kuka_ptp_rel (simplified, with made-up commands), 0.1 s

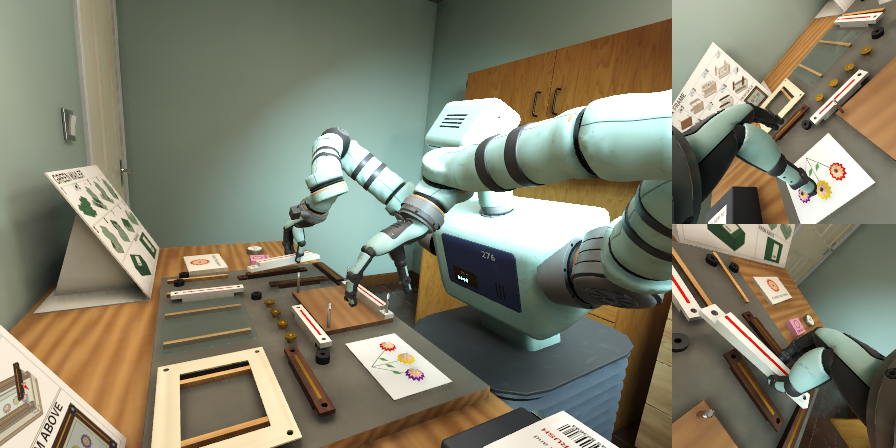R joints 152 70 -118 124 -124 122 -76, 485 -245 905, 0 0 -100, 24 -97 0, 15, tips 13 25 104, 18 52 105, 3 53 105. L joints 144 66 -90 133 -123 96 -111, 460 81 943, -1 0 -100, -100 0 1, 81, tips 13 10 103, 18 -89 104, 3 -90 105. Torso joints 85. Base. Camera 727 467 1131, -43 -88 -19, -90 43 5

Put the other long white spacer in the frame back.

R: PTP_REL {A1 0.67, A2 -0.32, A3 1.43, A4 1.48, A5 -0.68, A6 -2.94, A7 -3.33}
R: GRIP(0.3)
